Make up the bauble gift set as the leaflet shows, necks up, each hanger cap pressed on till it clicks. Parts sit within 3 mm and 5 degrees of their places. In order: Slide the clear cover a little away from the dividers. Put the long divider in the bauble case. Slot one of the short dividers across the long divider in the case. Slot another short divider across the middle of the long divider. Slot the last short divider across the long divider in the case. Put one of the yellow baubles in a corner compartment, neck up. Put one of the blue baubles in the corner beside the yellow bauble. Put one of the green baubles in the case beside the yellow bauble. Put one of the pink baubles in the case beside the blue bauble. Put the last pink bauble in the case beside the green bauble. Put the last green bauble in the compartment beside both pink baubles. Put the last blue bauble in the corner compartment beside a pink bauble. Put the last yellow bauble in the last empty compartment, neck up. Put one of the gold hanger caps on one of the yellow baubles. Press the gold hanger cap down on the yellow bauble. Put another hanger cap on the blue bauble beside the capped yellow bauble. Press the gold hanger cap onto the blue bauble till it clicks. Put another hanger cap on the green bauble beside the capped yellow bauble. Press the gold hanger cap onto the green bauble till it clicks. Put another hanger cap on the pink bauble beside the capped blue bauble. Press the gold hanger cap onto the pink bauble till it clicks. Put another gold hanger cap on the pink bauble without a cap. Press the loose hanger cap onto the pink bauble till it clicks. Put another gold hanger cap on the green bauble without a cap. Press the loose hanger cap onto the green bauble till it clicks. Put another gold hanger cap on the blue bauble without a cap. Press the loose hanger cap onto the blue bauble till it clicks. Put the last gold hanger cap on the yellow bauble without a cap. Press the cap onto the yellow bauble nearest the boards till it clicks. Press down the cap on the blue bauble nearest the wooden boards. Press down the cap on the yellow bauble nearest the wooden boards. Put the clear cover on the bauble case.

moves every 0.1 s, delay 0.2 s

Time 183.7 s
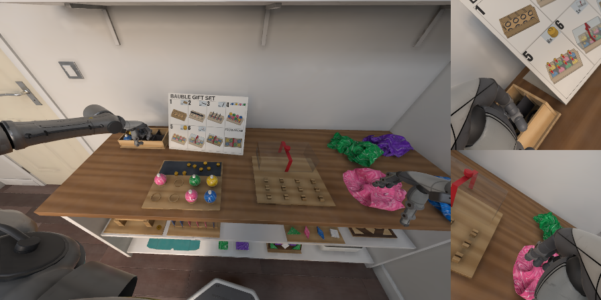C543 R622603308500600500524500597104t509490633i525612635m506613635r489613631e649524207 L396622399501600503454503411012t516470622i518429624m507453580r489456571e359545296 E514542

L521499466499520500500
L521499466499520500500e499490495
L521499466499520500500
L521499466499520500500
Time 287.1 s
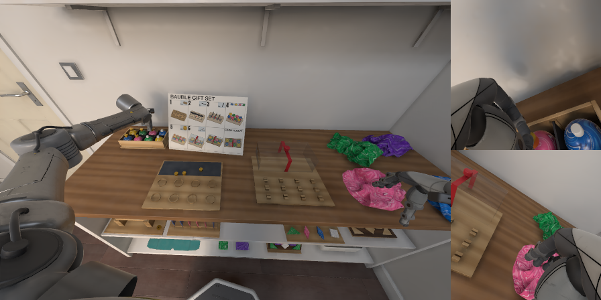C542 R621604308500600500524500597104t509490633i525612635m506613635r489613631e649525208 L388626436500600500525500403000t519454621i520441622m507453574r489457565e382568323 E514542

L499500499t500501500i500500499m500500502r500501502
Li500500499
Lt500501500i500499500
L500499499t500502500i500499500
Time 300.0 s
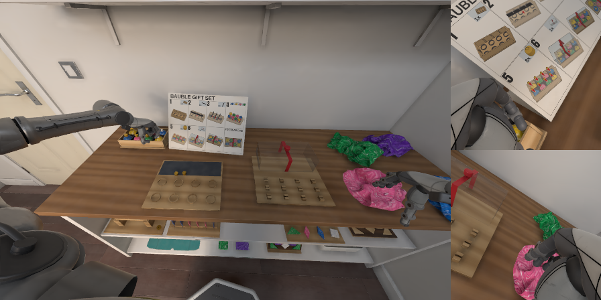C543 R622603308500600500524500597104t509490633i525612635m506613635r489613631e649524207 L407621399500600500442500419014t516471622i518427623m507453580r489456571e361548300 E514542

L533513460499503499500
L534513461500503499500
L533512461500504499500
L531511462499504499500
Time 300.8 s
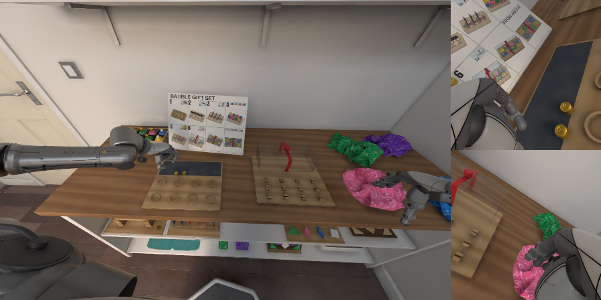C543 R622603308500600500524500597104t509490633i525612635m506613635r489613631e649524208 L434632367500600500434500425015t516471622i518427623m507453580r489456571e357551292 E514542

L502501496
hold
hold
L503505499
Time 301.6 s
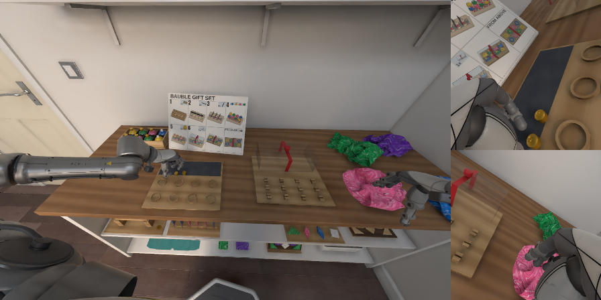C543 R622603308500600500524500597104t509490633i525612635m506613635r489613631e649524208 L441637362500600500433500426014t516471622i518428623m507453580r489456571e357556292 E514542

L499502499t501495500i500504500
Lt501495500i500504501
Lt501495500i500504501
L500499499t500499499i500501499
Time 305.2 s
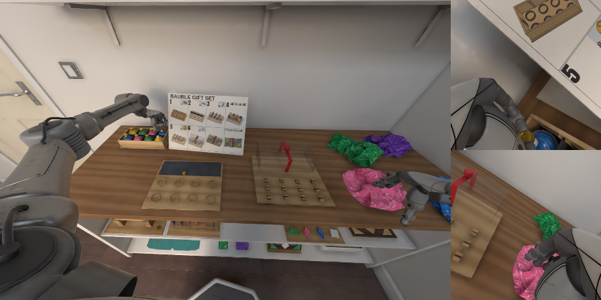C543 R621604307500600500524500597104t509490633i525612635m506613635r489613631e649524207 L404627435500600500448500414004t517463622i518434623m507451568r489454560e387564327 E514542

L500501498t500501500i500499500
L500500499
Lt500501500i500499500
Lt500501500i500499500
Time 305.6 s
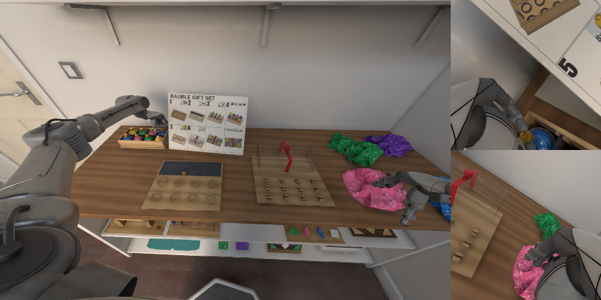C543 R621604307500600500524500597104t509490633i525612635m506613635r489613631e649524207 L404628435500600500448500414006t517464622i518433623m507451568r489454560e387565327 E514542

Lt500502500i500498500
L500498498
L501495499t500502500i500499500m500501502r500501502
L501492500500500499500t501498500i500501501m500502513r500503511
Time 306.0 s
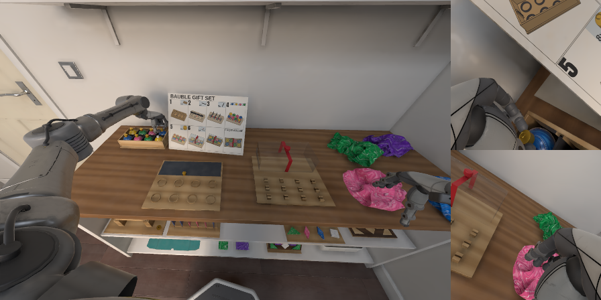C543 R621604307500600500524500597104t509490633i525612635m506613635r489613631e649524207 L404629435500600500448500414008t517465622i518431623m507451568r489454560e387565327 E514542

L501491500t501495500i500504501
L500492499
Lt501495500i501505500
L500497499t501495500i501505500
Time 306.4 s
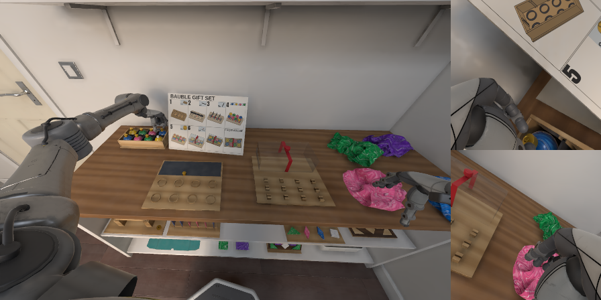C543 R621604307500600500524500597104t509490633i525612635m506613635r489613631e649524207 L404626435501600500448500414004t517463622i518433624m507453579r489457570e387565328 E514542

Lt501495500i501505500
Lt501495500i500505500
L500501499t501496500i500505500
L500503499t500498499i500502498
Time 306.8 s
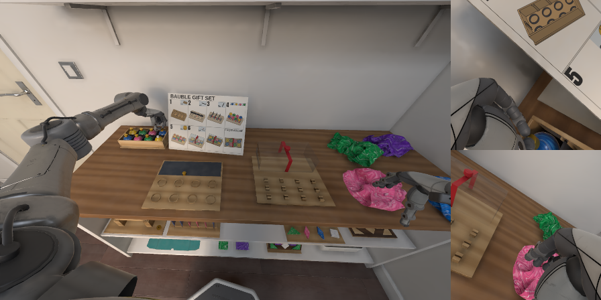C543 R621604307500600500524500597104t509490633i525612635m506613635r489613631e649524207 L404625435501600500448501414000t518457622i519439624m507453581r489457571e387564328 E514542

L500505498t500496498i501505497m500500498r500500498
L500507498t500496498m500500497r500500497
L499508499t500495499m500500496
L499509499t500495499m500500496r500499497
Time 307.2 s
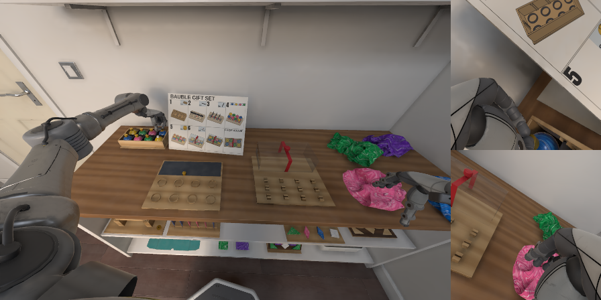C543 R621604308500600500524500597104t509490633i525612635m506613635r489613631e649524207 L404626435501600500448501414000t519456621i519440623m507453580r489457570e387565328 E514542

L499509499t500494499i500504499
Lt500493499i500505499m500500497r500499497e504501503
Lt501492498i501506498m500500497r500499497
hold
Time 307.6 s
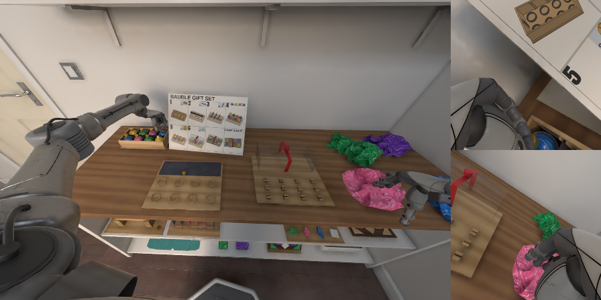C542 R621604308500600500524500597104t509490633i525612635m506613635r489613631e649525208 L404626436501600501448501414000t519456621i519441622m507453575r489456567e388565329 E514542

L499509498t501491497i502507497m500500497r500499498
L499505498t501490497i502508497r500499498
L499501499t501493498i501506498
L499500499t500498499i500502499m500500501r500501500
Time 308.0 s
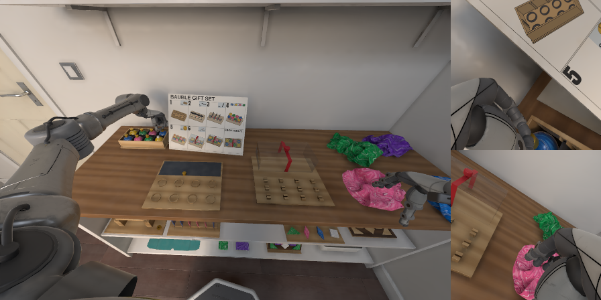C542 R621604308500600500524500597104t509490633i525612635m506613635r489613631e649525208 L404626436501600501448501414000t519455621i520442622m507453572r489455564e388564329 E514542

L499500498t500501500i499499500r500501501
L499500498t500501500
Lt500502500i499498500m500500501r500500501
L500499498
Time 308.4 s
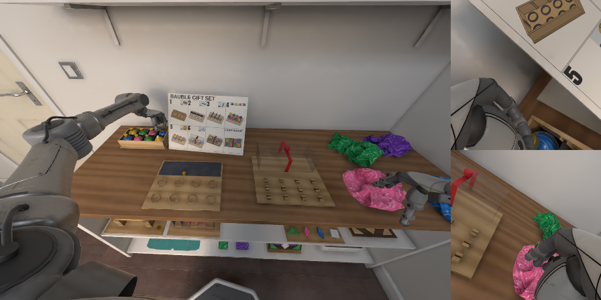C543 R621604307500600500524500597104t509490633i525612635m506613635r489613631e649524207 L404626435501600500448501414000t519456621i520442622m507453572r489455563e388564328 E514542

L500497498t499504500i499496500
L500489499t499509501i499491501m500500502r500501502
L500479498500502500500t498511501i498489501r500501505
L501466495501505500500t498510501i498491501m499499504r500501505
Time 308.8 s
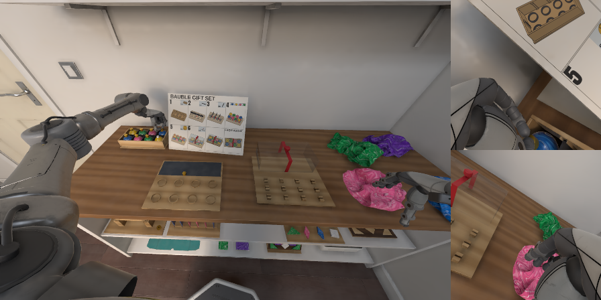C543 R621604307500600500524500597104t509490633i525612635m506613635r489613631e649524207 L404626435501600500448500414000t518459621i519438622m507453573r489455564e387564328 E514542

L503457489501508500500i499495501m499500505r500501505
L508457477500511500500m499500505
L513464465499512500500t500502500e476479480
L517480456499512500500e472483475
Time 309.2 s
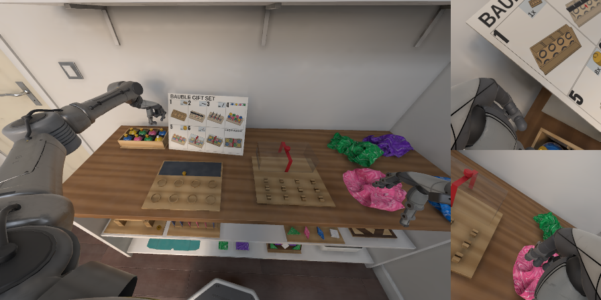C543 R621604307500600500524500597104t509490633i525612635m506613635r489613631e649524207 L406609430500600501439501421014t516470622i518427624m506453578r489457570e382556324 E514542

L519495450499511500500e472489471
L520505449499510499500e475491471
L520509449499510499500e478491471
L521511449499509499500e482490475
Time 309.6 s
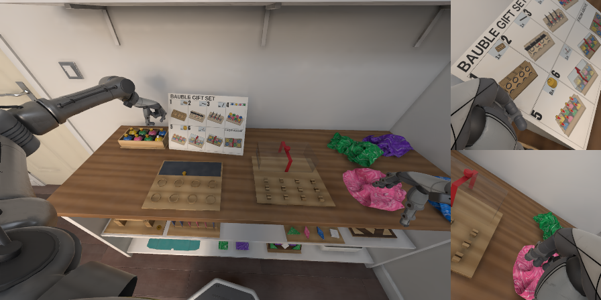C543 R622604307500600500524500597104t509490633i525612635m506613635r489613631e649524207 L413604413499600501428500430015t516471622i518427624m506453579r489457571e372550314 E514542

L523511450499509499500
L525513451499509499500
L527514453499509499500
L531515456499509499500
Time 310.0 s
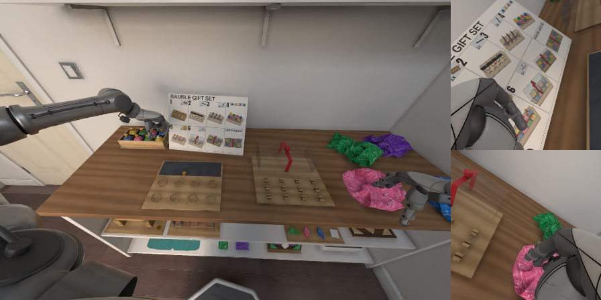C543 R622604308500600500524500597104t509490633i525612635m506613635r489613631e649525208 L422609392500600502419501441015t516472622i518427624m506453580r489457571e363545302 E514542

L534517459499510499500
L536521463499510499500
L536525468499509499500
L531532474499509499500
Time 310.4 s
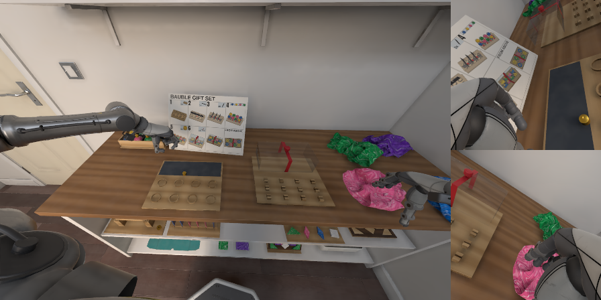C543 R622604308500600500524500597104t509490633i525612635m506613635r489613631e649525208 L436616374500600501412500452015t516472622i518427624m506453580r489457571e360544297 E514542

L523536481499509500500
L513531489500507500500
L505522495500505499500e504513506
L501511498e503504505
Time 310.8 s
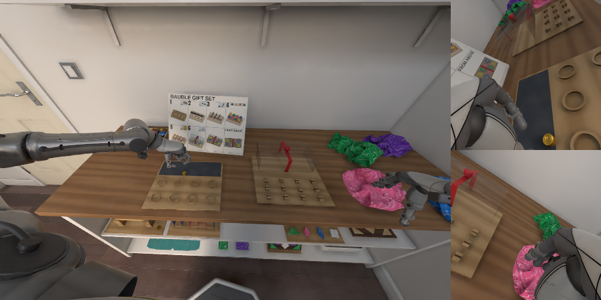C543 R622604308500600500524500597104t509490633i525612635m506613635r489613631e649525208 L448630365500600500407500464015t516472622i518427624m506453580r489457571e361553300 E514542

Le502501503
L500499499
hold
hold
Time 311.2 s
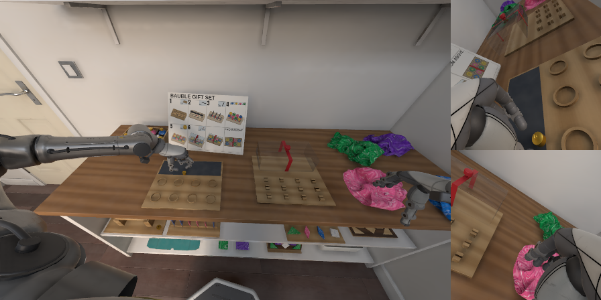C543 R621603308500600500524500597104t509490633i525612635m506613635r489613631e649525207 L448634364501600500405501467015t516472622i518427624m506453580r489457571e362555302 E514542

hold
hold
L499500500
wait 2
L500499499
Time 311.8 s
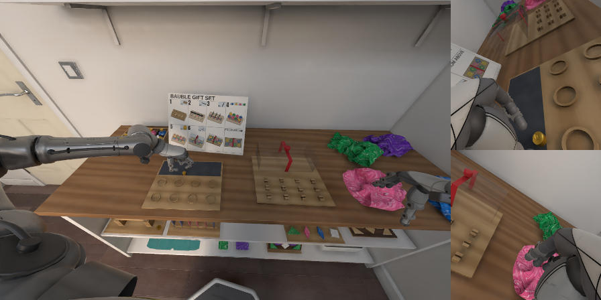C543 R622603308500600500524500597104t509490633i525612635m506613635r489613631e649524207 L448634364501600500406501467015t516472622i518427624m506453580r489457571e362555302 E514542

hold
L502502497
L505507494
L506511494500501501500t501496500i501504500
L503514496t501495500i501505500
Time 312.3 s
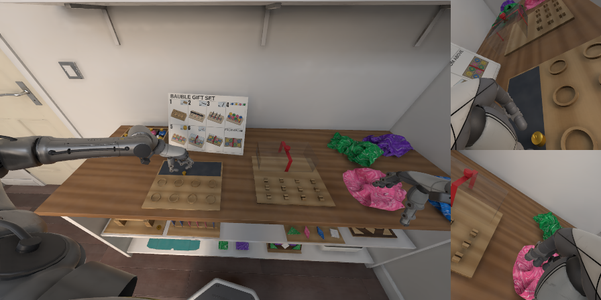C543 R622603308500600500524500597104t509490633i525612635m506613635r489613631e649524208 L449635364501600500406501467015t516472622i518427624m506453580r489457571e362555302 E514542

L500512498t501495500i501505500
Lt501495500i500505500
Lt501495500i500505500
Lt501495500i500505500
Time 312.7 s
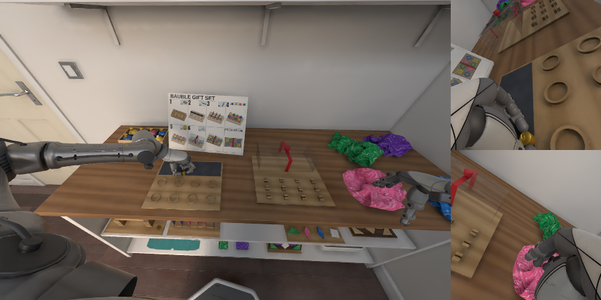C543 R622603308500600500524500597104t509490633i525612635m506613635r489613631e649524207 L450640363500600500405500468008t517467622i519432624m506453580r489457571e363559303 E514542

Lt500499499i500501499
L499497499t500497498i500504498m500500499r500500499
L499490499500499500500t500494498i501507497m501500496r500500497
L494482506501498500500t500492498i501508497
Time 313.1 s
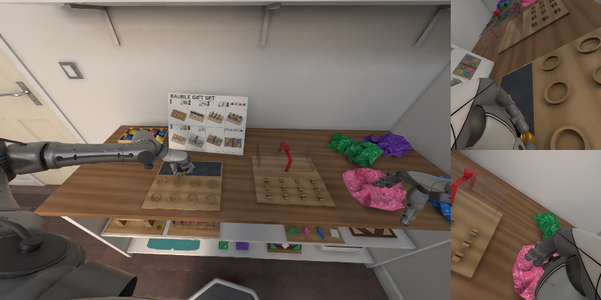C543 R622603308500600500524500597104t509490633i525612635m506613635r489613631e649524208 L450640363500600500405500468005t517464622i518433624m506453579r489457571e363559303 E514542

L485478517501495500500t500493498m500500497r500500497
L477479526500493500500t500492498m500500497r500500497
L471482533499493500500t500493498m500500497r500500497
L468486537500493500500t500493498m500500497r500500497
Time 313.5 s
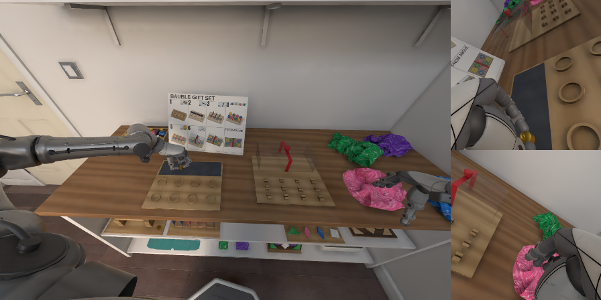C543 R622603308500600500524500597104t509490633i525612635m506613635r489613631e649524208 L446633368500600501407500463003t517463622i518435623m507453575r489457567e362555302 E514542

L467489538500493500500t500493498m500500497r500499497
L467489538500493500500
L467489538501493501500t500493498m500500497r500499497
L467490538501493501500t500493498m500499497r500499498
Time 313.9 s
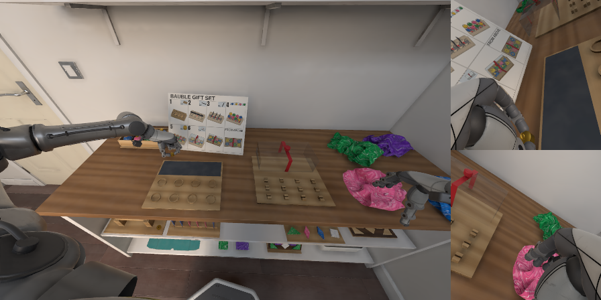C543 R622603308500600500524500597104t509490633i525612635m506613635r489613631e649524207 L432627384501600500411500454003t517463622i518434623m507453571r489456563e363553303 E514542

L468490537500493500500t500493497
L467490537500493500500t500493497r500498499e512503516
L467490538501493501500t500493498
L468491537501493501500t500493498
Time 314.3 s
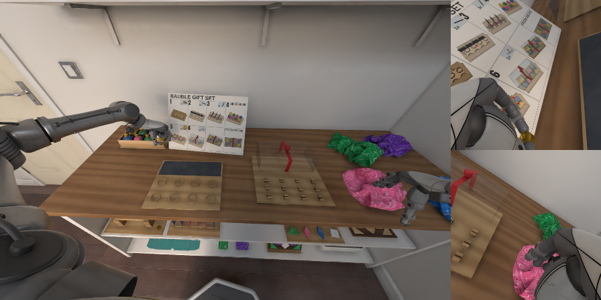C543 R622603308500600500524500597104t509490633i525612635m506613635r489613631e649524207 L418623400501600499417501445004t517463622i518434623m507452568r489455561e366555307 E514542

L470494535501493501500t500493498
L475499529501493501500t500493498
L484504519501495501500t500493498
L491505509501497502500t500493498
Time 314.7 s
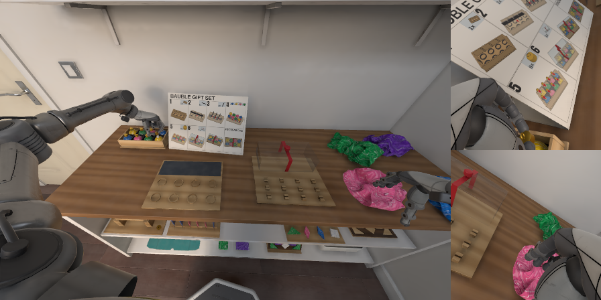C543 R622603307500600500524500597104t509490633i525612635m506613635r489613631e649524207 L404620416501600500423501437004t517463622i518434623m507452568r489454560e373557315 E514542

Lt500493498
Lt500493498i501508497
Lt500493498
Lt500493498
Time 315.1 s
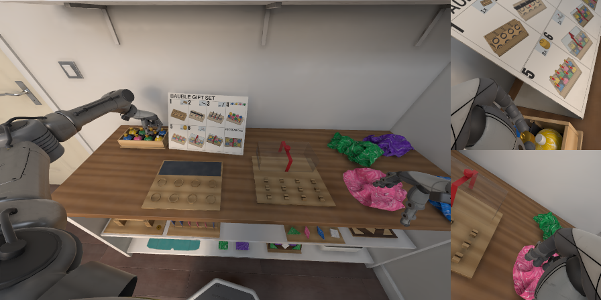C543 R621603307500600500524500597104t509490633i525612635m506613635r489613631e649524207 L401622420500600500425500434004t517463622i518434623m507452568r489454560e377559319 E514542

L502502499t500493498
L507506498500499500500t500493498
L508508497t500493498
L504508498t500493498
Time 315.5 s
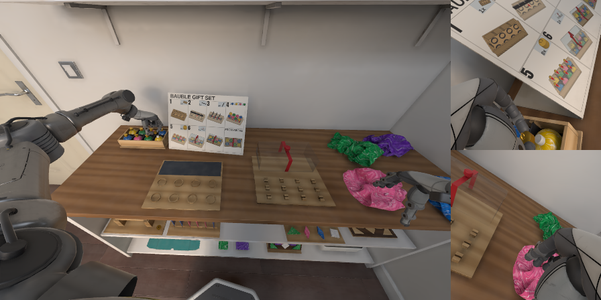C543 R622603307500600500524500597104t509490633i525612635m506613635r489613631e649524207 L402623420500600501425500433004t517463622i518435623m507452568r489454560e376560319 E514542

L501507499t500493498
L500507499t500492498
L500506499t500496499i501504499
L500503499t500500499i500501500
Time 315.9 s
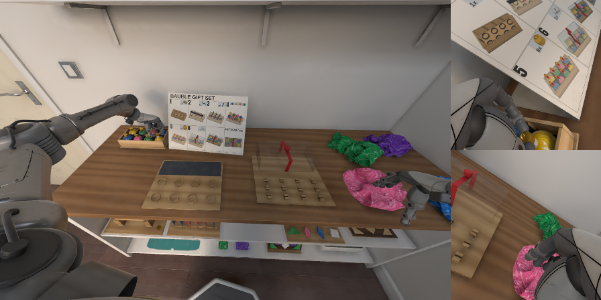C543 R622603307500600500524500597104t509490633i525612635m506613635r489613631e649524207 L403626420500600500426500433004t517463622i518435623m507452568r489454560e377561319 E514542

Lt500501500i500499500
L501499498t500501500
Lt500501500i500499499
Lt500501500i500499500
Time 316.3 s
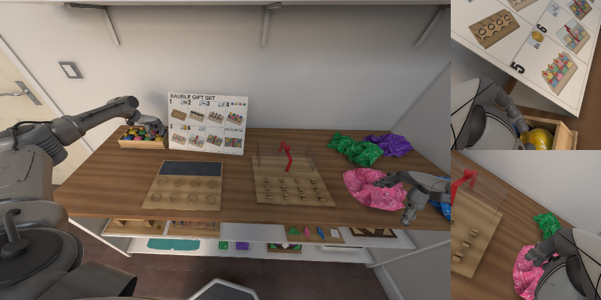C543 R622603307500600500524500597104t509490633i525612635m506613635r489613631e649524207 L403628420500600500426500433006t517465622i518434624m507452568r489454560e377562319 E514542

Lt500502500i500497500
Li500498500
L500499499m500501503r500501503
Lt500501500m500501506r500501506
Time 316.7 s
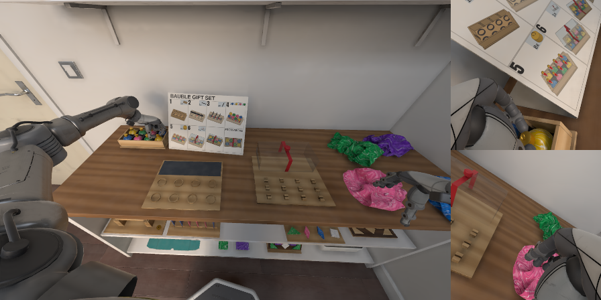C543 R622603307500600500524500597104t509490633i525612635m506613635r489613631e649524207 L403628420500600500426500433009t517467622i518431624m507452568r489454560e377562319 E514542

Lm500502508r500501506
Lm500500507r500501506
Lm500500506r500502505
hold
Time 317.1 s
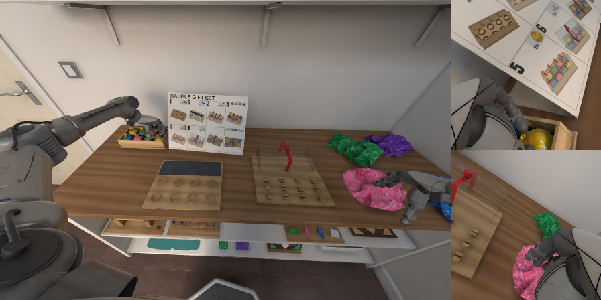C543 R622603307500600500524500597104t509490633i525612635m506613635r489613631e649524207 L403628420500600500426500433009t517468622i518431623m507454576r489455567e377562319 E514542

L501498498r500501502
L501495499r500500501
L500493500500500499500t500498500i500501500
L500492500t501495500i500504500
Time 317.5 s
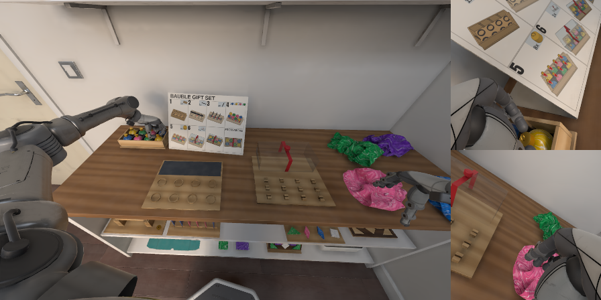C543 R622603307500600500524500597104t509490633i525612635m506613635r489613631e649524207 L404628420500600500426500433009t517468622i518431623m507453580r489457571e377562319 E514542

L501493499
Lt501495500i500504500
L500497499t501495500i501505500
Lt501495500
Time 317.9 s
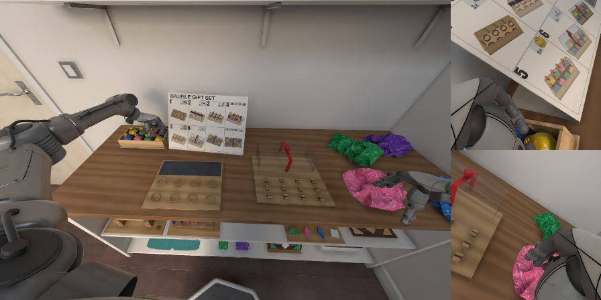C543 R622603307500600500524500597104t509490633i525612635m506613635r489613631e649524207 L404625420501600500426501433003t517463622i518434624m507453580r489457571e377561319 E514542

L500499499t501495500i501505500
L500501499t500498500i500502500
L500503499t500497499i500503499
L500505499t501494497i501506496m500500497r500500497
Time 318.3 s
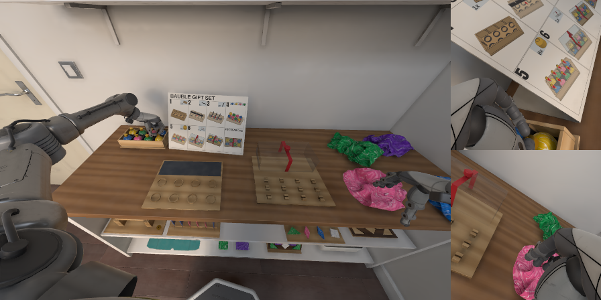C543 R622603307500600500524500597104t509490633i525612635m506613635r489613631e649524207 L404625420501600500426501433000t518459623i519438624m507453580r489457571e377561319 E514542

L500507499t501491496i502509495
L500509499t501491496m500500496r500500497
L500509499t500491497i501509496m500500497r500500497
Lt501490497i501509496m500500497r500500497
